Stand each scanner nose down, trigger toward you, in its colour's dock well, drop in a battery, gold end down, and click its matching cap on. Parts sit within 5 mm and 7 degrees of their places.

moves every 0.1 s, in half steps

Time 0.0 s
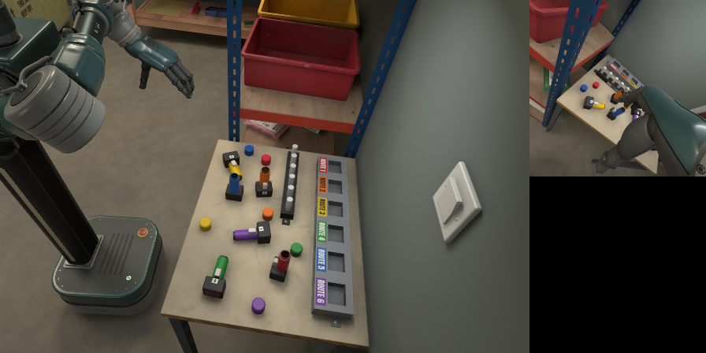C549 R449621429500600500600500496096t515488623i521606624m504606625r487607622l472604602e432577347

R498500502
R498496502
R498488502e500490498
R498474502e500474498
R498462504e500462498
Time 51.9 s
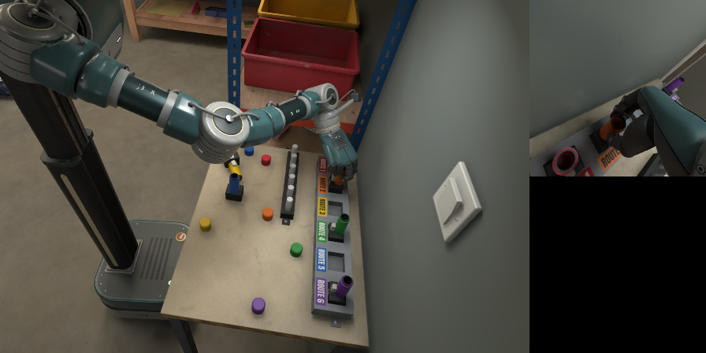C549 R570668405518598506543497410020t514528624i523563625m505562625r490543556l478541551e486607373

R498516502
hold
R498502502
hold
hold
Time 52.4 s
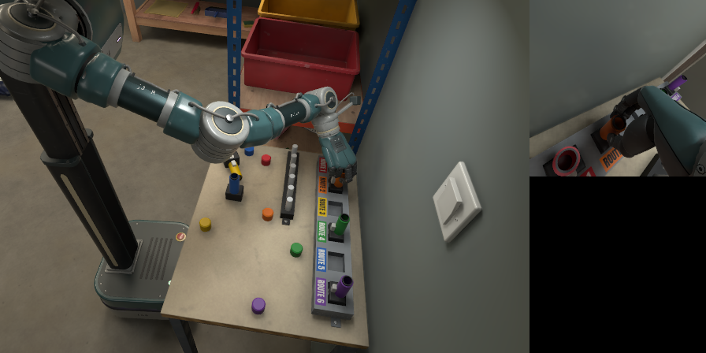C549 R570670405518598506543498410019t514528624i523563625m505562625r490543556l478541551e486608374

R496500502t502520494i499488496m500490496
R496502502t500507499i500496499m500497499
Rt500499500i500501500m500501500
Rt500499500i499502500m500501500
R498500502t500499500i499502500m500502500
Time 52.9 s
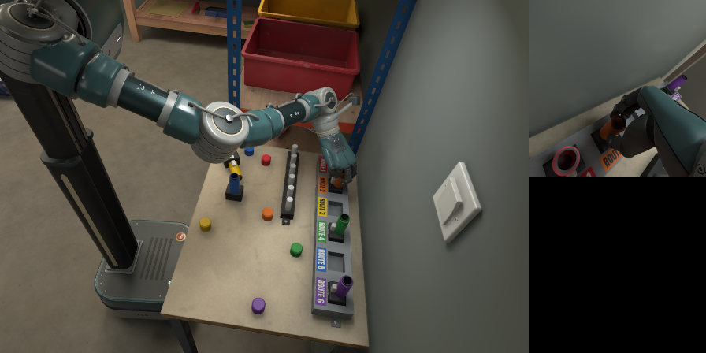C549 R570670405518598506543498410023t514526624i523565626m505564626r490543556l478541551e486608374

Rt500498500i499502500m500502500
Rt500495500i500506500m500507500r500499501l500499501
R498496500t501490500i500511500m501513500r500499504l500499504
R498486500i501511500m501513500l500499503
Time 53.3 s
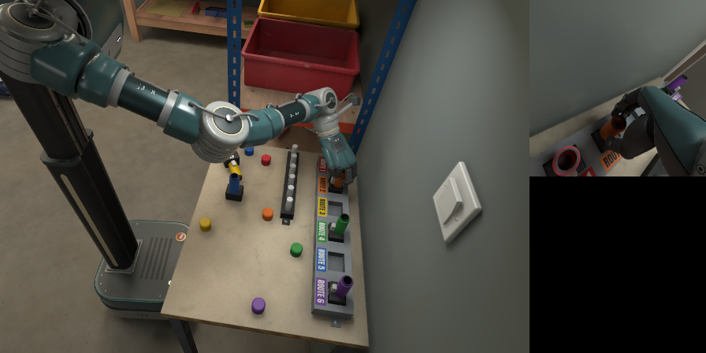C549 R570670405518598506543498410035t514521624i523571626m505571626r490542558l478540552e486608374

R494472500m501508500r500499507l501499506
R482456502498498500500l501499504
R466446500498496502500r500499505l501499504
R442446496498496504500r500500502
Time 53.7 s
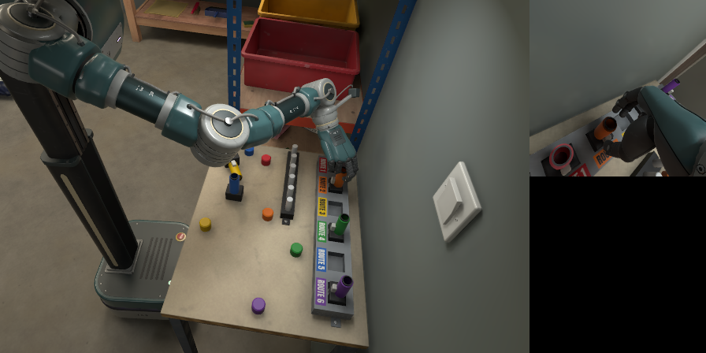C549 R567663405517598505544497410048t515515624i524578626m506578626r490540564l479539558e486606369

R418452493498494506500e490494436
R396466495496492508500r500500501e482500434
R386480493496492508500e476508438
R382494493496492510500e472516446
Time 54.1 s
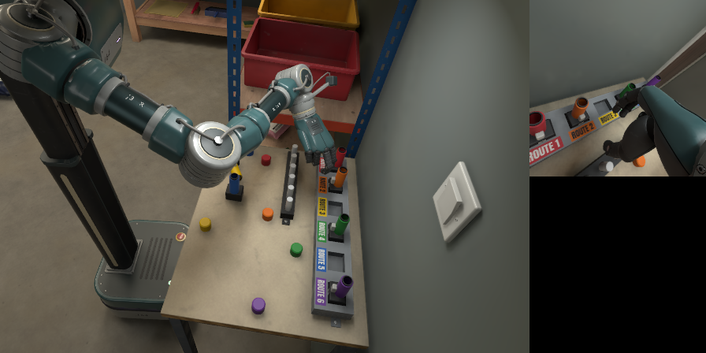C549 R547655403513599504548497412048t515515624i524578626m506578626r490540566l479539559e482607355

R382500493496492510500e470520452
R380508495496492510500e470520458
R380512495496492508500e474512460
R382518495496492508500e484494462
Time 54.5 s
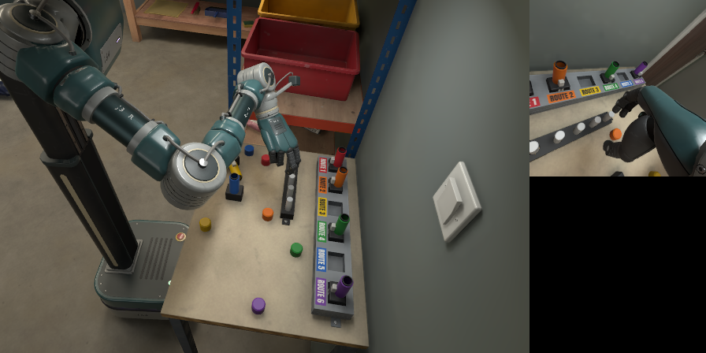C549 R523656402508600502553498415048t515515624i524578626m506578626r490540566l479539559e476610346

R384524493496492510500e494476466
R390528493496492510500e500472474
R400530495498494508500e500480484
R422528497498496508500e500490492
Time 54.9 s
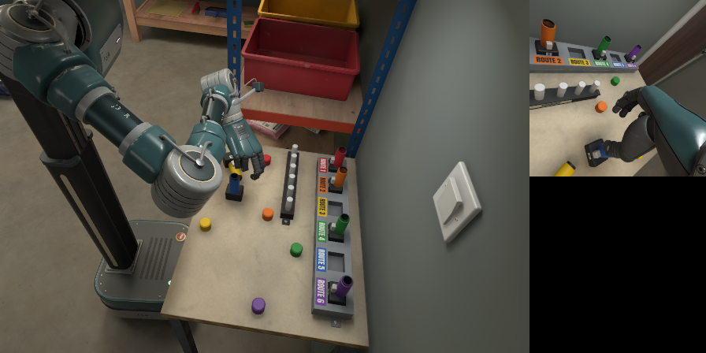C549 R501661400503600500558499418048t515515624i524578626m506578626r490540566l479539559e475606340

R446522500498496506500e498498496
R472512500e498500498
R488506502
hold
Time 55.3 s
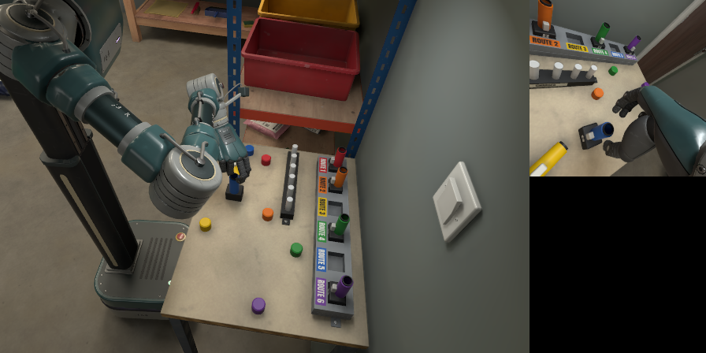C549 R494664399500600500559500420048t515515624i524578626m506578626r490540566l479539559e475606340

hold
R498508502t500503500i500497500m500496500
R498518502t500505500i500495500m500494500
R498532502t500505500i500495500
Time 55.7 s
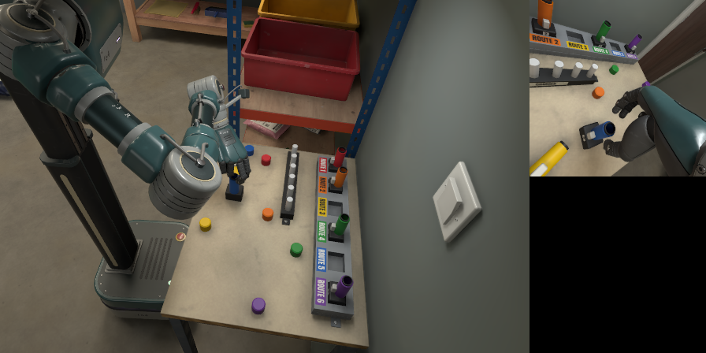C549 R494666400500600500559500419043t515517624i524576626m506575626r490540566l479539559e475607340

R498540502t500505500i500494500m500494500
R496540502t500504500i500494500m500494500
R498534502t500504500i500494500m500494500
R498522502t500504500i500494500m500494500
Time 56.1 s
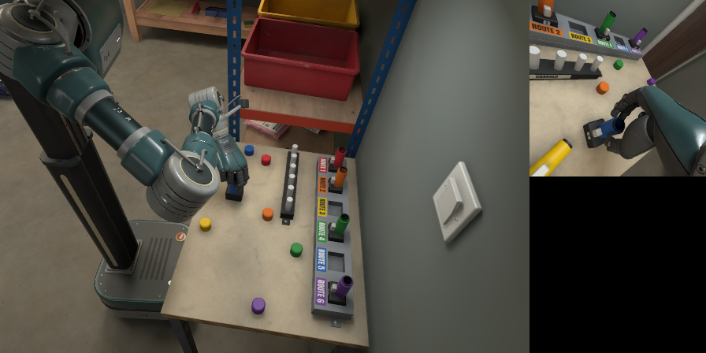C549 R493674399500600500559500419031t515522624i524568626m506568626r490540566l479539559e473610341

Rt500504500i500494500m500494500
Rt500504500i500494500m500494500
Rt500504500i500494500m500494499
Rt500501500i500498500m500498499
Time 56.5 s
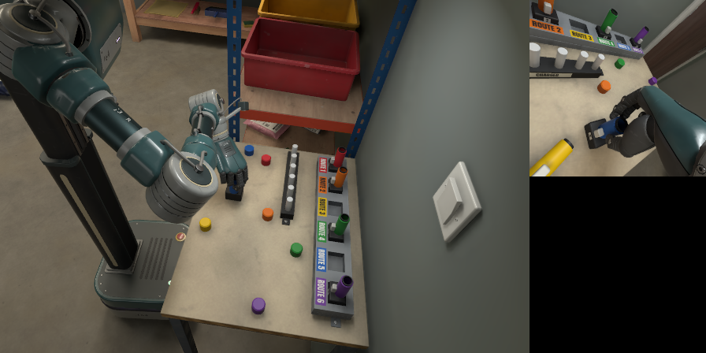C549 R494675399500600500559500420022t515525625i524562626m506562626r490540566l479539559e473611341

R498498502t501512497i499495498m500495497r500500499l500500499
R500490500t502523493i498490496m500490495r500500497l500500498e504488496
R504480498500496500500t503530490i498487495m500487494l501500497
R512466490500488500500t503528490r500500497
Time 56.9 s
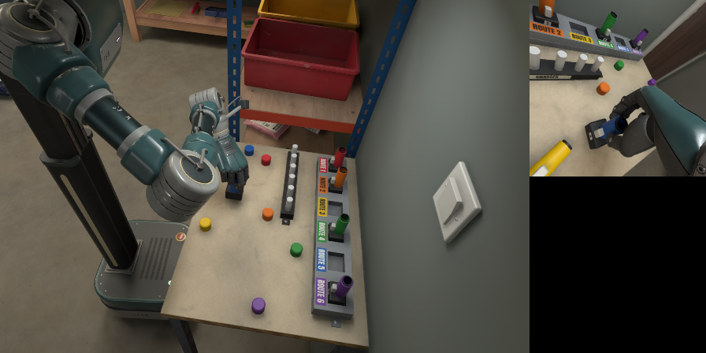C549 R494673399500600500561500421019t515527624i524561625m507562625r490540563l479539557e473609340

R522456482500480500500t503528490i498485495m499486494r500500497l501501497
R536454470500472500500m499485494r500500497
R548460462500464500500r500500497l500500498
R554466456500460498500r500500497l500500498e474436434
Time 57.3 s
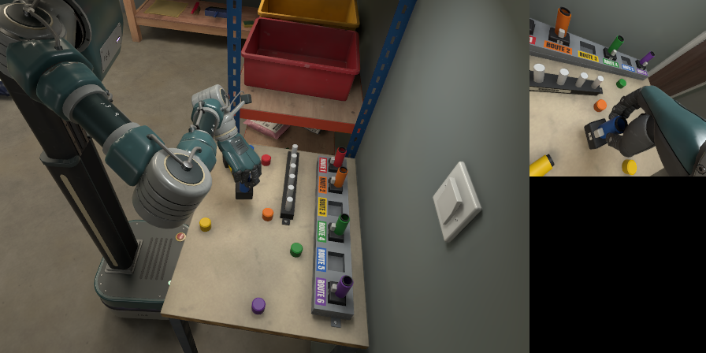C549 R503665392500600500577500436019t515527624i525561626m507561626r490540560l479540554e472599331

R556472454500460498500e468440438
R556476454500460500500e462446442
R558480454500460500500r500501498l500501498e458454446
R560484452500460498500e456462452
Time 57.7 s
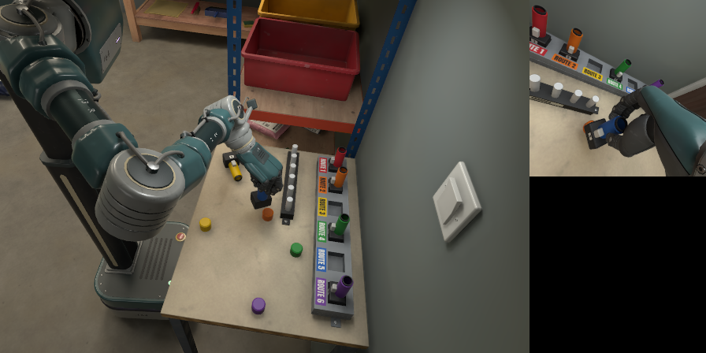C549 R515660382500600500592500460019t515527624i525561626m507561626r490541558l479540552e465588320

R558486452500460498500e456466456
R558488452500460500500r499501499l500501499e462466464
R560490452500460500500
R560492452500460500500
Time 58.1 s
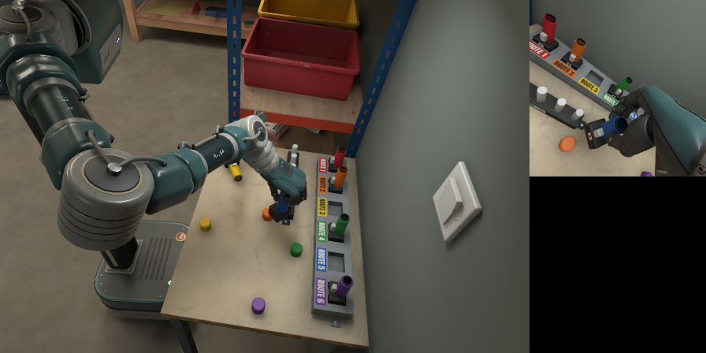C549 R527658371499600499599500488019t515527624i525561626m507561626r490541556l478541551e458581312

R560494452502460498500r500502499
R560496452502460498500
R560496452500460498500
R558498452500460500500
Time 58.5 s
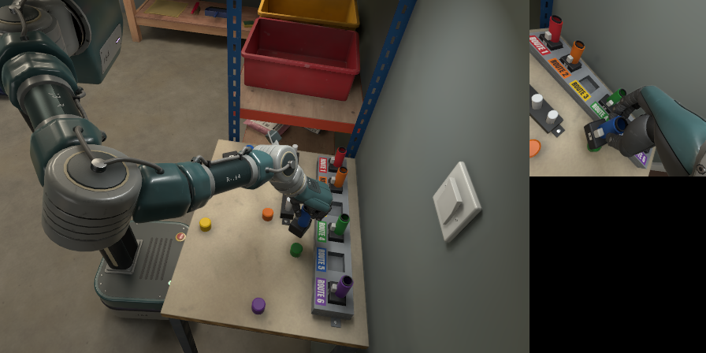C549 R540658361499600500599501516019t515527624i525561626m507561626r490543556l478541551e455578310

R558498452500460500500
R556500454500462498500
R554502458500464498500
R552506458498466498500
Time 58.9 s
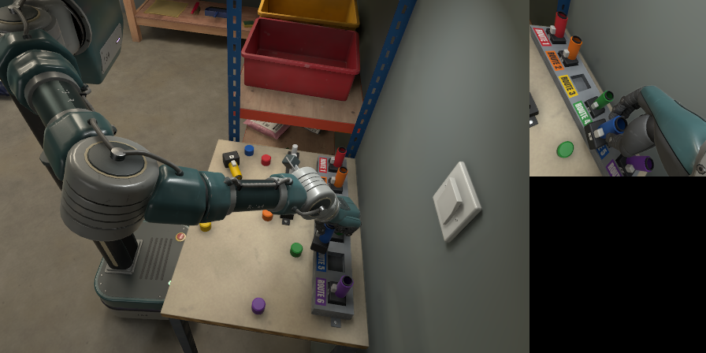C549 R552659351499600500591501541019t515527624i525561626m507561626r490543556l478541551e460577313

R552510460500464498500
R542512468500468498500
R530510478500474498500
R516504488500486498500
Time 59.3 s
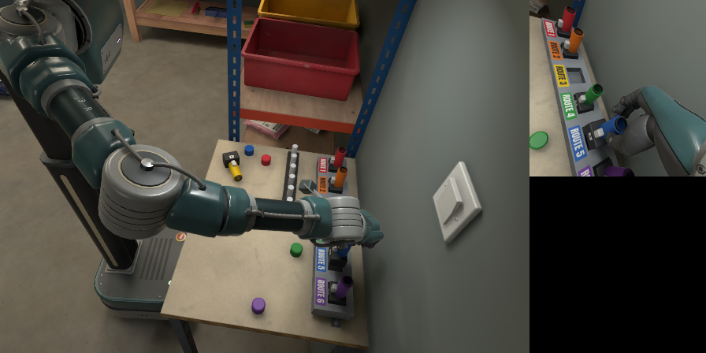C549 R561661344500600500581500559019t515527624i525561626m507561626r490543556l478541551e465586319

R504500496500494500500
Rt504528489i496485494
hold
hold
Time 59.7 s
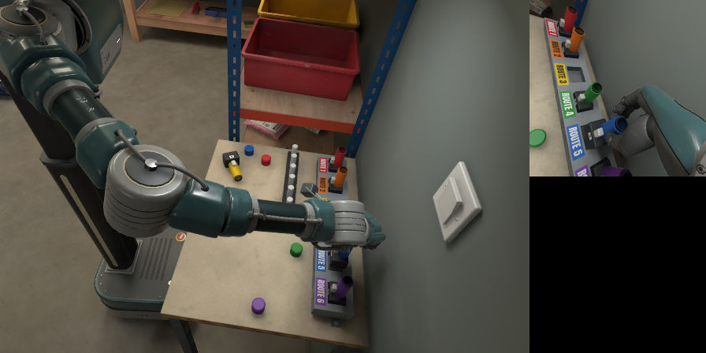C549 R561662344500600500580500560019t516527624i524561626m507561626r490543556l478541551e466587320

hold
hold
R496496504
hold
hold
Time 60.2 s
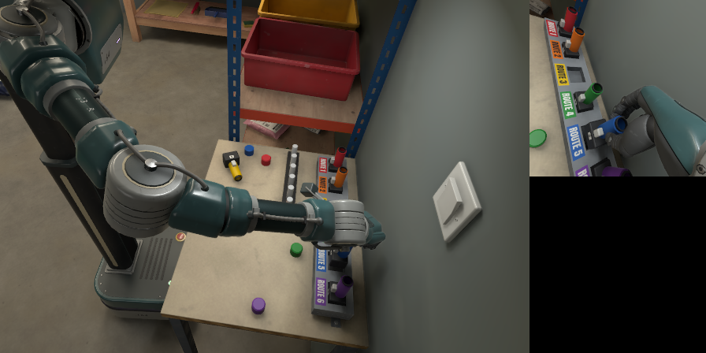C549 R561662344500600500580500560019t516527624i524561626m507561626r490543556l478541551e466587320

hold
R498502502500498498500
R498508502500496498500
R498516504502494498500
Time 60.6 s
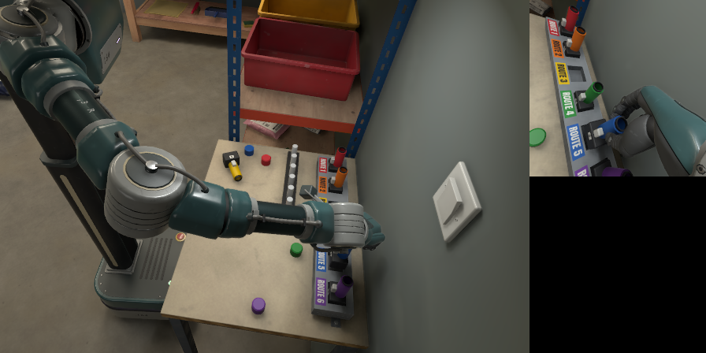C549 R561663344501600500579499561019t516527624i524561626m507561626r490543556l478541551e466588321

R498518504502496498500
R496522502e506514510
R496522504500498498500t502528490e510512512
R498520502
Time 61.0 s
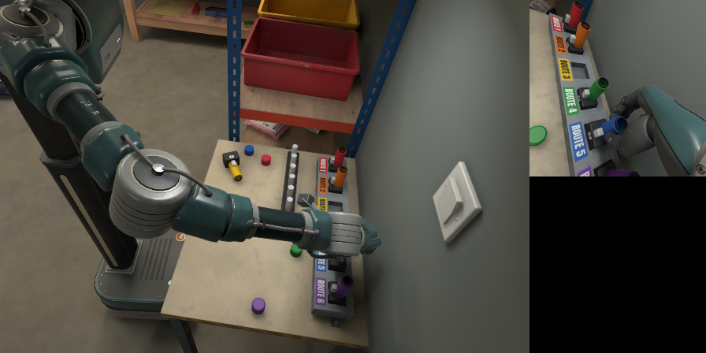C549 R561668344502600501578497563019t516527624i524561626m507561626r490543556l478541551e467590322

R498516504
R496510502
hold
hold
